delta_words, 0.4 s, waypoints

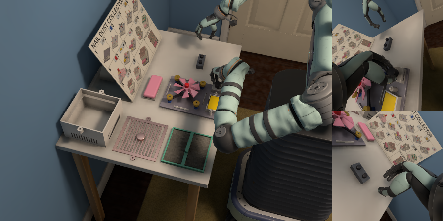R 180 1069 1261, 0 100 0, -100 0 -2, 30, tips 13 18 104, 20 60 105, 5 60 105. L 219 1112 1024, 1 100 2, 52 1 -85, 21, tips 12 -22 104, 20 -56 105, 5 -55 105. Base. Camera 1166, 1 78 62, 100 -1 0

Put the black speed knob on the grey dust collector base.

R right 0 close 1t500500500i500500500m500500500 L up 3 tipnear 1 open 9t500506500i500494500m500493500 B500500500
